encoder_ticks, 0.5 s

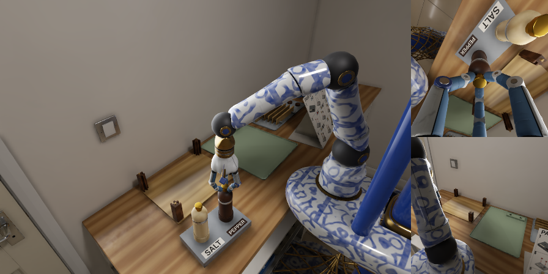R joints -65 20 -16 102 6 59 40, 333 349 202, 1 0 -100, 99 11 1, 20, tips 0 -17 146, 16 9 145, -16 9 145. Torso joints 574. Base. Camera -47 794 812, 59 -58 -56, -72 -69 -6
1307,2276,1864,3205,2118,2719,2508,20,0,-17,146,16,9,145,-16,9,145,574,0,0,2048

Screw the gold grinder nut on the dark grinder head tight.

1193,2291,1719,3203,2177,2728,3191,5,0,-4,139,-2,1,136,0,0,137,573,0,0,2048
